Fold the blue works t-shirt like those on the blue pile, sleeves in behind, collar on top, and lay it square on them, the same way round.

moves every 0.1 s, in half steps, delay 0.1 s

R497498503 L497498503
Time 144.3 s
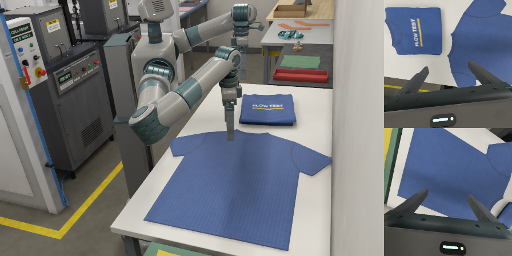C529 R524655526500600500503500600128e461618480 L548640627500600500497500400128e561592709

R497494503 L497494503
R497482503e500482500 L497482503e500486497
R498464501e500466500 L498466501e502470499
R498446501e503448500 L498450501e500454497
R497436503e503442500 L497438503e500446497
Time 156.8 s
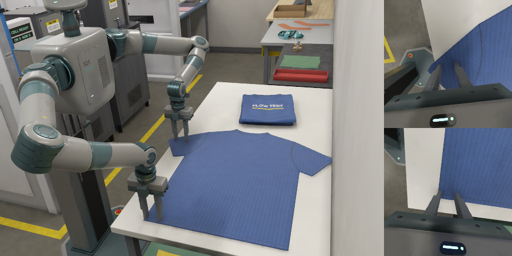C529 R452713481500600500595500467042e401602429 L474713610500600500594500467042e498624688

R500502500500502500490 L502504499500500500490
R503502500500500500490 L504504499500500500490
R504504499 L506502498
R506504498500500500490 L509502498
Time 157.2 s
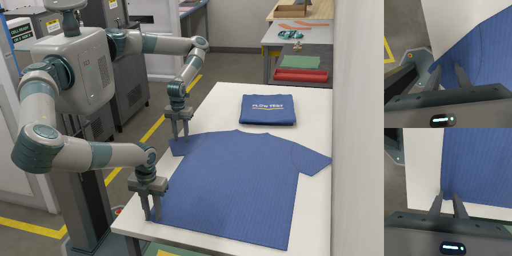C529 R452713480500600500594500467029e401603429 L474714610500600500594500467042e498624688

R507504496500500500490 L509504498
R507502496500500500497 L509504498500498500490
R507502496 L509504498500498500490
R507504496500500500493 L509502498500500500490
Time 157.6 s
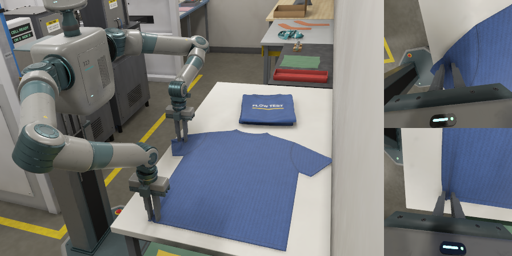C529 R454713480500600500594500467017e401603429 L475713610500600500594500467022e499623688

R509504498 L509504498
R509502498500500500497 L507504499500500500494
R509502498 L507502499500500500494
R507504496 L507502499
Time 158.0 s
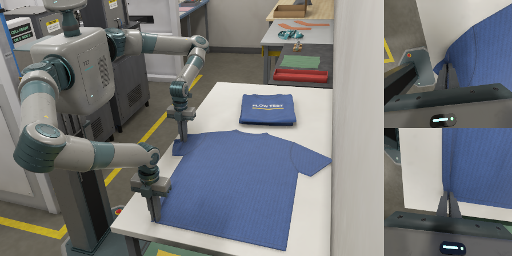C529 R455713480500600500594500467006e402603430 L477713609500600500594500467005e499623688

R506504498 L507504499
R506504498 L506504498
hold
R502502499
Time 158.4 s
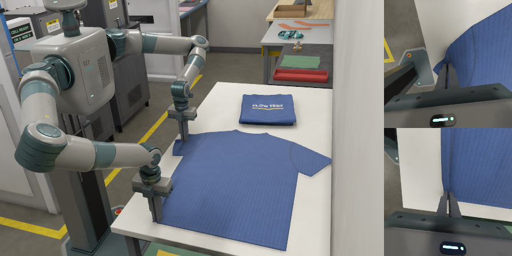C529 R456713479500600500594500467006e403603430 L478713609499600500594500467005e499623688

hold
R500504500
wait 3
R500496500501500504500 L503482500
R502488499502500506500 L507460499501500502500
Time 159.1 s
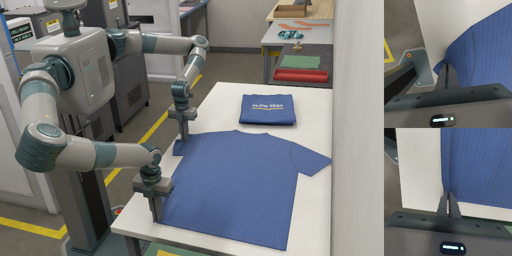C529 R456713479499600500594501467006e403602430 L478713609499600500594501467005e499623688

R503480497502500509500 L513444497501500504500
R505476496504500510495 L517438495502500506500
R507474496504500510500 L523440493502500506500
R509476495504500510500 L530442492502500506500
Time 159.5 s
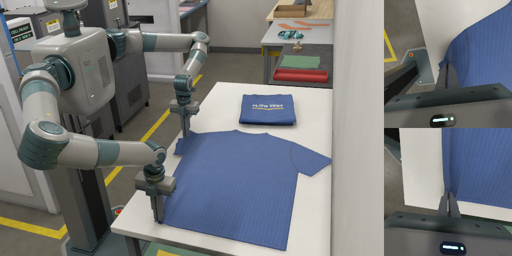C529 R458710478494600502594507467004e404600430 L481703608497600501594503467005e500616688

R513476494504500510500 L538446488504500507500
R516478494504500510500 L543450486504500507500
R517480493504500510500 L549452483504500507500e514460483
R517482493504500510500 L555456481502500506500
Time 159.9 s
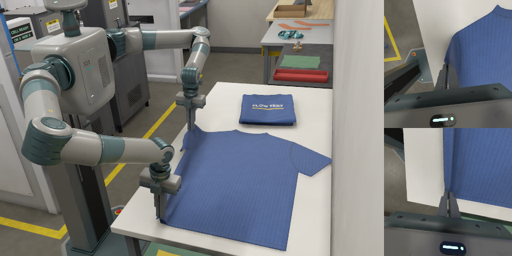C529 R460706477488599504594513467004e407599431 L489694606492600503594508467005e502610686

R519484491504500510500 L559460480502500506500
R522484492504500510500 L562466480502500506500
R525486492504500510500 L567470479502500506500
R526488490504500510500e536494517 L570476476502500506500
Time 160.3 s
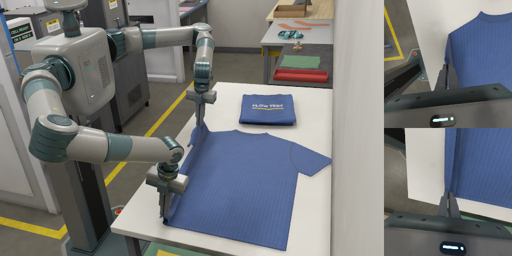C529 R465704475481598507592521468004e411598433 L501688601488599505594513467005e504605683

R526492490502500509500 L573482474502500506500
R526494490502500509500 L574486475502500506500
R526496490504500510500 L573492474502500506500
R526496490504500510500 L574498475501500504500
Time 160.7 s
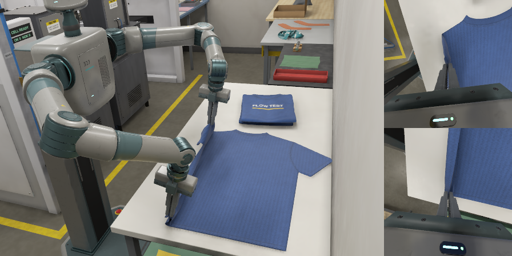C529 R469703474476597509591526468004e417598436 L513686598484598506593517467005e507604676

R526498490504500510500 L573504474501500504500
R526500490502500509500 L573510474501500504500
R525502492504500510500 L570514476502500506500
R523504493502500509500 L564518479
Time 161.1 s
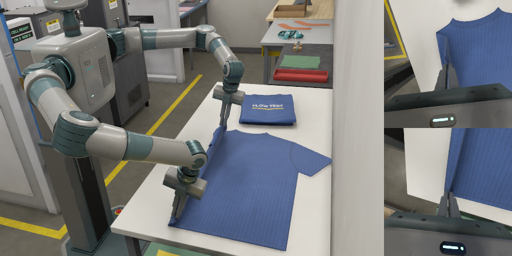C529 R474703472470595511589532469004e423600440 L526687593480598507592521468005e509606666

R514502495501500507500 L543514486503500503500
hold
hold
hold
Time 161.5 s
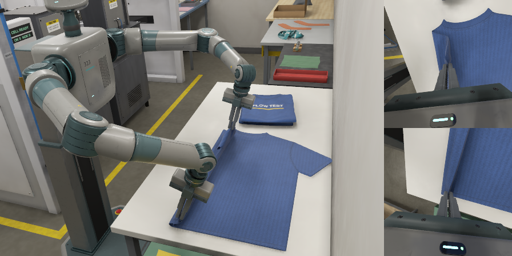C529 R477704471467594512588535469004e426601442 L532689591478597508592524468005e510607661

R498498501
L498498501499500498500
hold
hold
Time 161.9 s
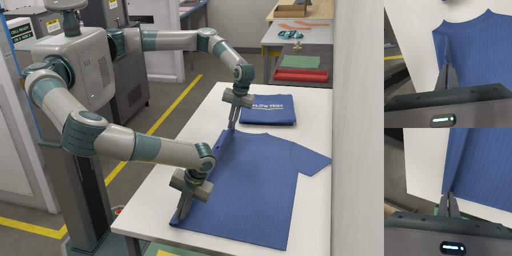C529 R477704471467594512588535469004e426601442 L532689591479597508592523468005e510607662

hold
hold
hold
R507502496501500504500 L519510494500500503500
R517506493504500507500 L539522487502500506500
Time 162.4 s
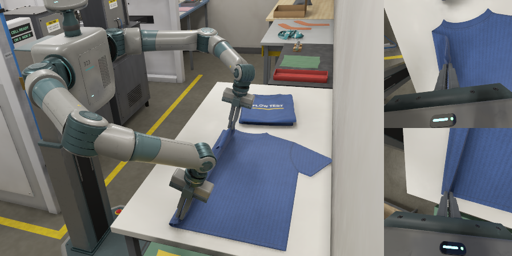C529 R477704471467594512588535469004e426601442 L532689591478597508592523468005e510607661

R525510492505500512500 L551534482504500507500
R527512492503500513500 L549538481502500506500
R523514493503500513500 L544542483502500506500
R520514493502500511500 L536544487501500504500
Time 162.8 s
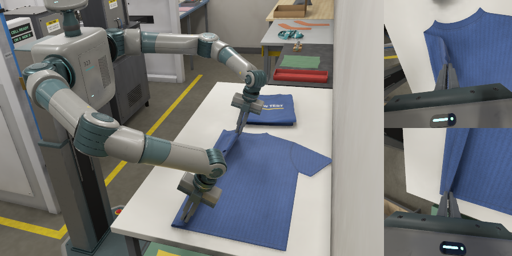C529 R482706469459590514585543470004e433606448 L541696587473596509591528468005e511612650

R517514495504500510500 L529546491501500504500
R514516495505500512500 L523550493503500503500
R514516495503500513500 L517552495504500505500
R510518496503498513500 L511550498504500505500
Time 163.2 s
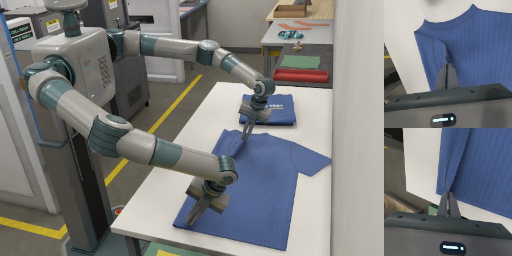C529 R485709468453587517582550471004e440612454 L546705586470595510590532469005e510618639

L504536499
hold
R497498503
hold
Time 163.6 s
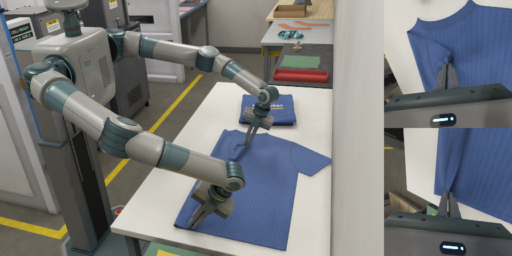C529 R486711468450585517580553472004e443615458 L547710585468594511589534469005e509621635

hold
hold
R498498501500500500510 L498498501500500500507
R498498501500500500508
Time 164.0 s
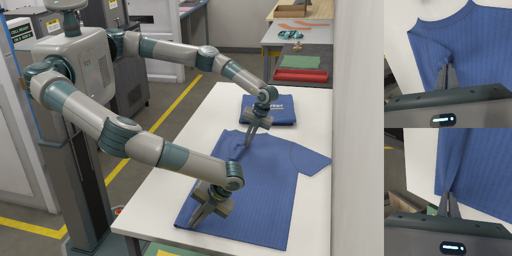C529 R486711468450585517580553472013e443615458 L547710585469594511589533469012e509621635

R497498500500500500511 L497496503500500500512
R502496499498500491500 L503496500498500494500
R509496498493500480500 L511496498495500488500
R516500494489500470500 L516498494493500483500
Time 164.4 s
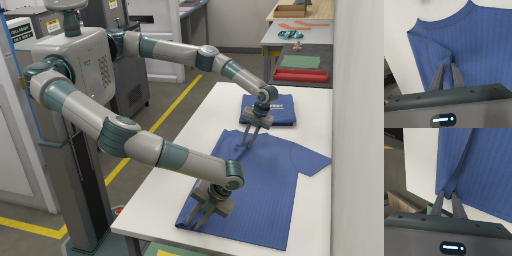C529 R487711468454587516582549471024e441613456 L548709585471595511590531469024e509620636

R520500493487502464500 L517498493492500478500
R522500492486502462500e459462459 L526500490490500477500
R525500492487500461500 L538500488492500475500
R527502492488500462500 L546502483490500477500
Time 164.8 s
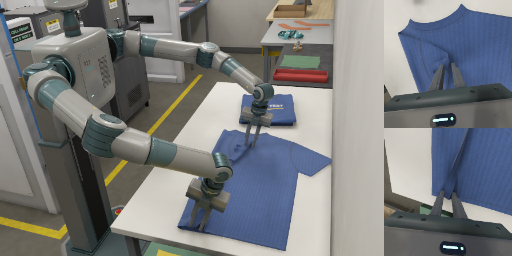C529 R491711466477597508592524468024e433606448 L554710583486599505593515468024e510619642

R527504492488500465500 L551504482490500477500
R527502492489500467500 L551502482492500478500
R529498491489500470500 L552500484493500480500
R527494492493500477500 L552494484495500486500
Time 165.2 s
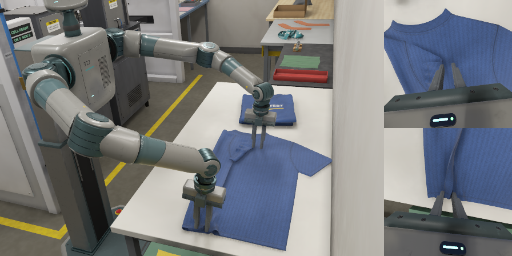C529 R497712464496600501594504467024e427603443 L564710580498600501594502467024e510618641

R529490491 L551490482
R529472491 L545472482
R527452492 L536450487
R522422494 L525422492
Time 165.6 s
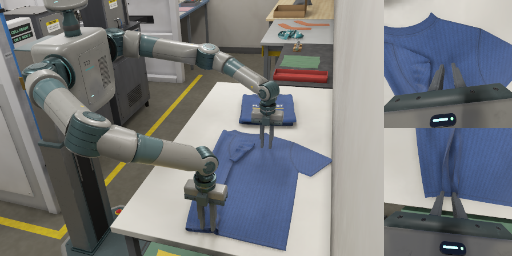C529 R501708462500600500594500467024e427601443 L571707577500600500594500467024e510617634

R516402497e503450500 L513402497e504474486
R506416498 L506416500e505454496
R501450502 L500450503
R498484501
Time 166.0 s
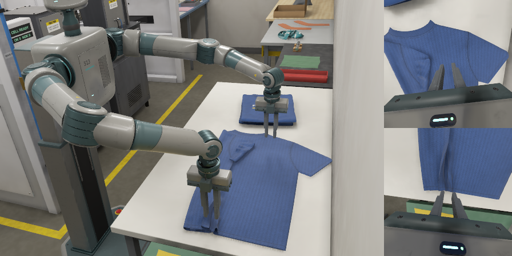C529 R503694462500600500594500467024e426594442 L573693577501600500594499467024e511610634

hold
hold
hold
hold
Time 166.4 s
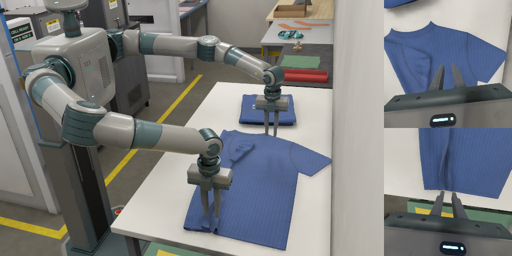C529 R504694461500600500594500467024e427594442 L573693576500600500594500467024e511609634

hold
R497496503 L495496504
hold
L495498504
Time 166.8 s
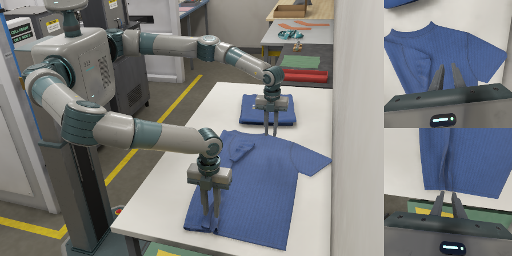C529 R503694462500600500594500467024e426594442 L573693577500600500594500467024e511609634

R497498503 L495498504
hold
hold
R472508514
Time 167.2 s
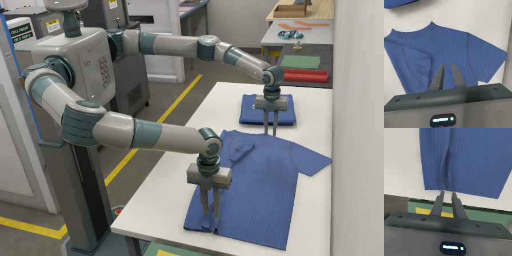C529 R503694462500600500594500467024e426594442 L573693577500600500594500467024e511609635

R446522526
R425544536e474510483
R424560537
R440568531
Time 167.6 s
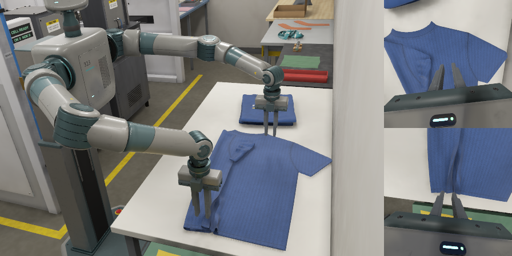C529 R493701466500600500594500467024e422595439 L573692577500600500594500467024e511609635

R459568523500500500500
R478546514
R488522508
hold
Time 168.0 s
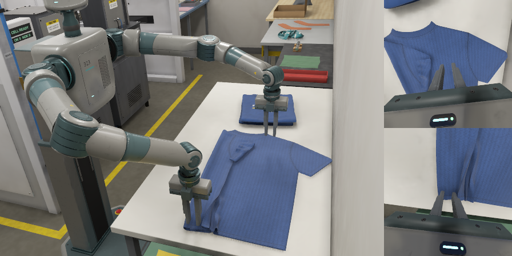C529 R488710469500600500594500467024e421599438 L573693577500600500594500467024e511609635

hold
hold
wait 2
R500498500
R500498500
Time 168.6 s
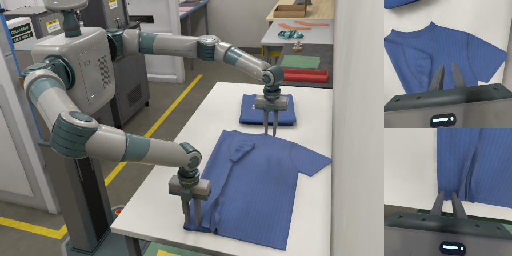C529 R488710469500600500594500467024e420599438 L573693577500600500594500467024e511609635

R500498500
hold
hold
R498500501
R498502501
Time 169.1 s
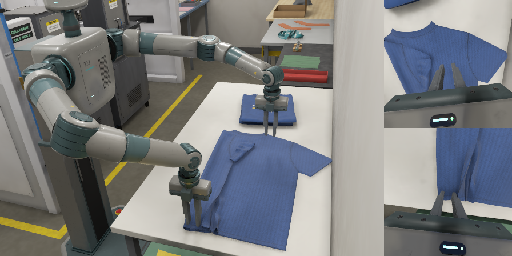C529 R488710469500600500594500467024e421599438 L573693577500600500594500467024e511609635

R498506501
R498506501
R498508501
R498508501
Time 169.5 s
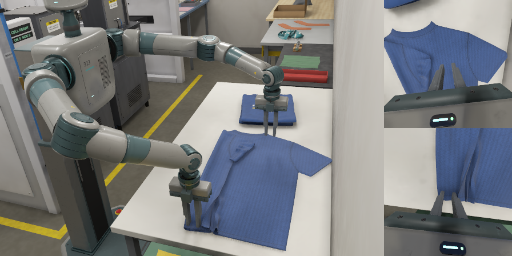C529 R488712469500600500594500467024e421600438 L573693577500600500594500467024e511609635

R498508504
R498506504
R497508503
R498498501
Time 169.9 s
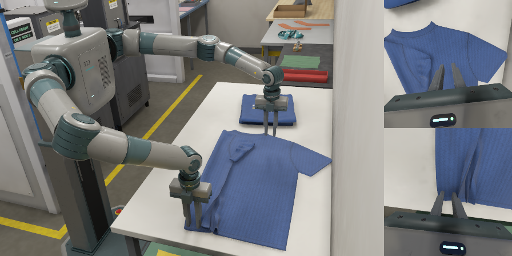C529 R488713469500600500594500467024e421601439 L573693577500600500594500467024e511609635

hold
hold
hold
hold
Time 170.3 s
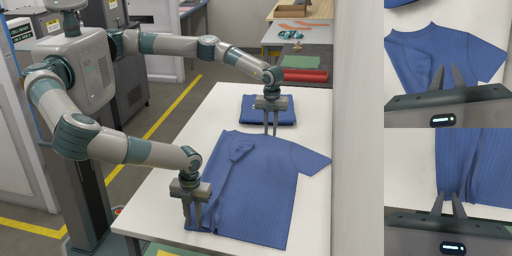C529 R488713469500600500594500467024e421601439 L573693577500600500594500467024e511609634

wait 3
R497500503
R493500504
R487500506
R483500507
R480500507
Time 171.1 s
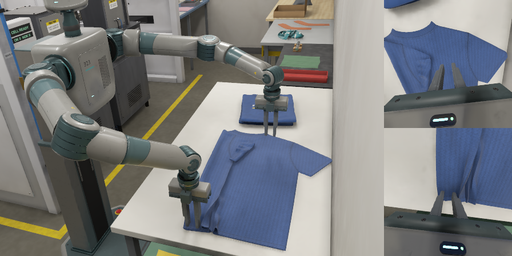C529 R486713470500600500594500467024e420601438 L573693577500600500594500467024e511609635

R481500506
R480500507
R481500509
R480500507
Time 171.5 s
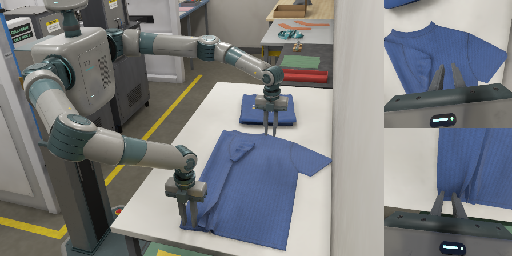C529 R483713471500600500594500467024e418601437 L573693577500600500594500467024e511609635

R483500507
R481500506
R483500507
R480500507
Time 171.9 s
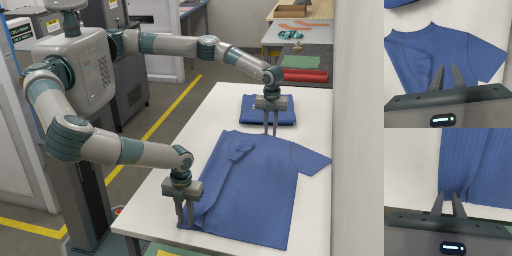C529 R481713471500600500594500467024e417601436 L573693577500600500594500467024e511609635

R480500507
R481500506500500500497
R487500506500500500509
hold
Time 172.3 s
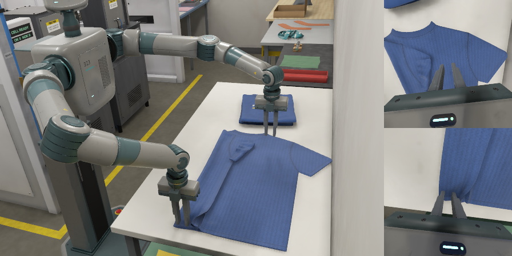C529 R478713472501600500594499467023e415600435 L573693577500600500594500467024e511609635

hold
hold
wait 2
R498478501
R498456501
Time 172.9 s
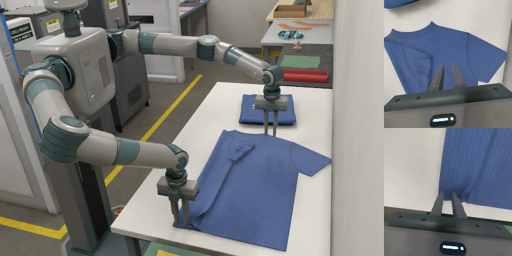C529 R478712472500600500594500467023e415600435 L573693577500600500594500467024e511609634

R503442500500500503500
R510444502500500503504
R528450502
R548454503500500500503
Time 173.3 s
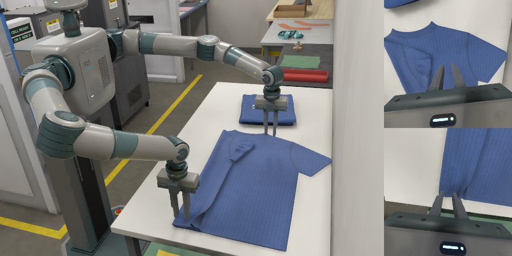C529 R480703472499600500594501467027e414596435 L573693577500600500594500467024e511609635

R572460506
R592464508e571490542
R603474508e582498551
R609480509500500500503e584506557
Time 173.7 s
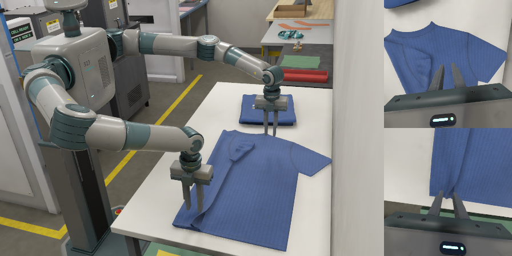C529 R494697473499600500594501467030e424593441 L573693577500600500594500467024e511609634

R604488510e581514559
R593492509
R562494507
hold
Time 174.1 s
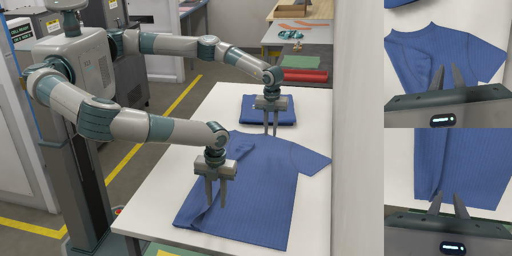C529 R511696475498600501594502467033e436595450 L573693577500600500594500467024e511609635

hold
hold
hold
hold
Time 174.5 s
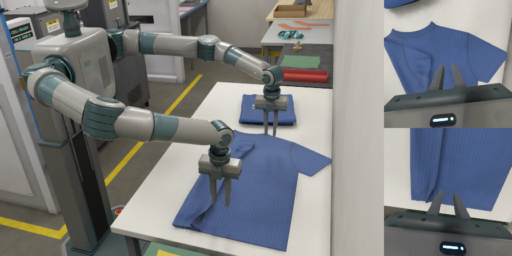C529 R512695475499600500594501467033e437595450 L573693577501600500594500467024e511609635

hold
B502499500
R498498501 B509497500
B519493500
B529490500
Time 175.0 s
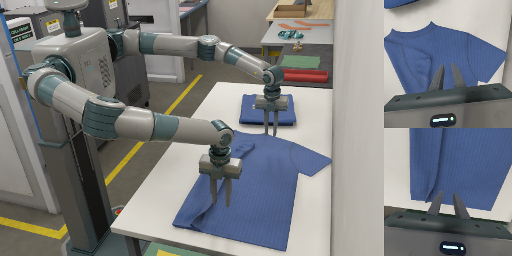C529 R513695474499600500594501467033e440596448 L574692576501600500594499467024e514609632

R505506496500500500500 B536487500
B541485500
B544484501
B545484501
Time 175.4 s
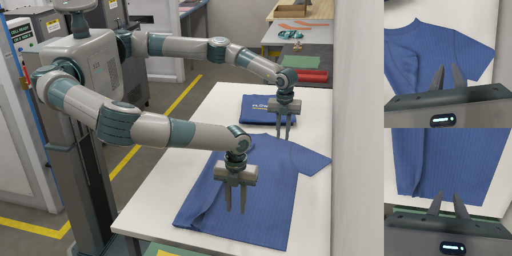C529 R527696463499600500594501467033e454596437 L588693565500600500594500467024e528609621

B542485500
B537486500
B530489500
R495494504 B522492500
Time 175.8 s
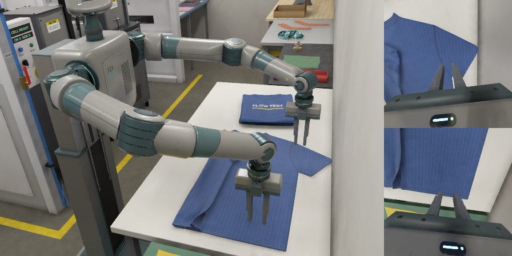C529 R542696451499600500594501467033e467595426 L602693553500600500595500467024e541609611

B512496500
hold
hold
hold
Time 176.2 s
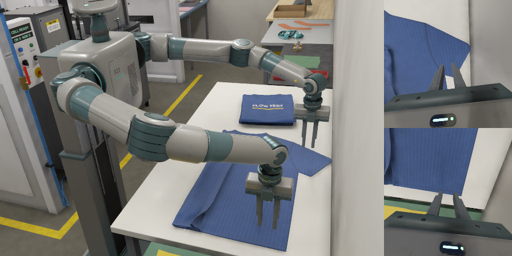C529 R545696449499600500594501467033e469595424 L605693551500600500595500467024e544608609

hold
hold
hold
hold
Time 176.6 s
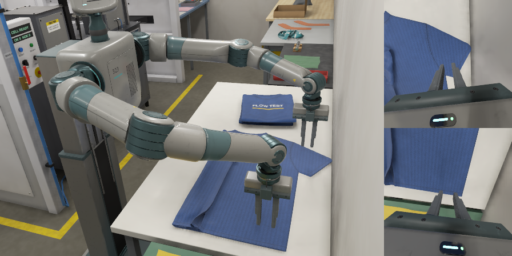C529 R545696449499600500594501467033e470596424 L605693551500600500595500467024e543609608

hold
hold
hold
hold
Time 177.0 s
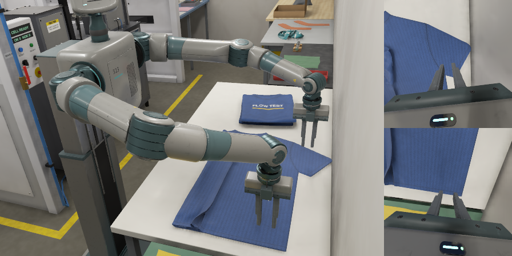C529 R545696449499600500594501467033e470595424 L605693551501600500595500467024e543609609

hold
R509504495 L505504517500500500503
R516510488 L512510532500500500506
R527518482 L521522545
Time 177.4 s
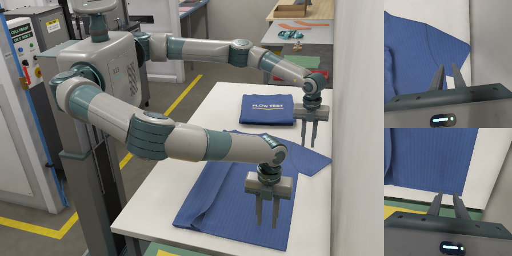C529 R546697448499600500594501467033e471597425 L606693553500600500595500467030e543609609

R530524482499500498503 L525530547500500500505
R528532483 L524540546
R524538485 L520546538
R515540490 L514548525
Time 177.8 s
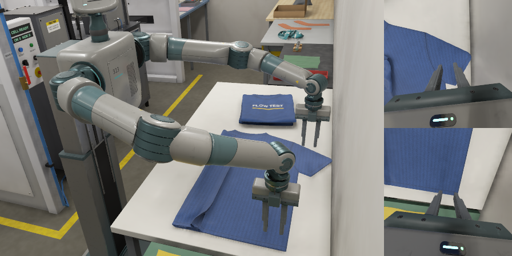C529 R551701445499600500594500467036e474601428 L611699560500600500595500467035e543613610

R506540495 L511548512
R500536500 L505546503
R498534501 L502540499
R497520500 L498528501
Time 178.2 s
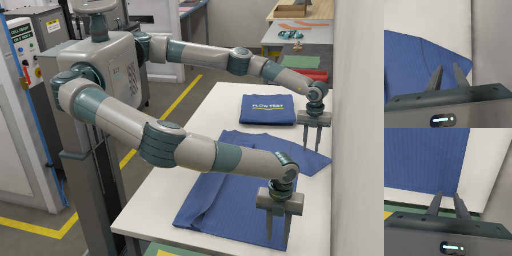C529 R553708444500600500594500467036e476606430 L613708562500600500595500467035e541619604

L496512501
hold
R497498503
R498498501
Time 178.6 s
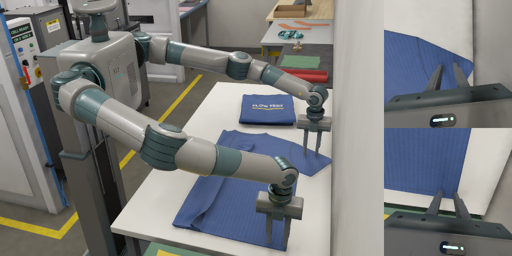C529 R553711444500600500594500467036e476607430 L613711562500600500595500467035e541620603

hold
R498502501 L496500501
R498504501 L496504501
R498506501 L494506502
